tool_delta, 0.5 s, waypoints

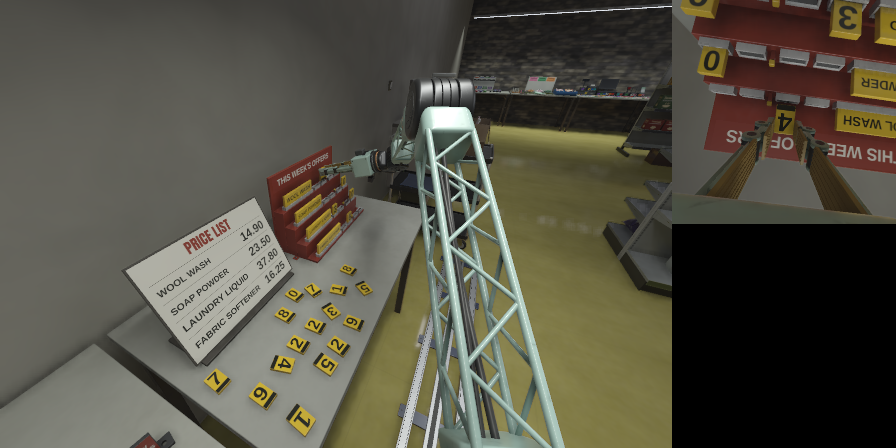R -43 426 1154, -84 31 44, -46 0 -89, 38. Base. Head -23 32. Camera 689, 0 53 85, 100 0 0

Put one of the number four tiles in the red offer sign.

R519500506500501500498 B500500500
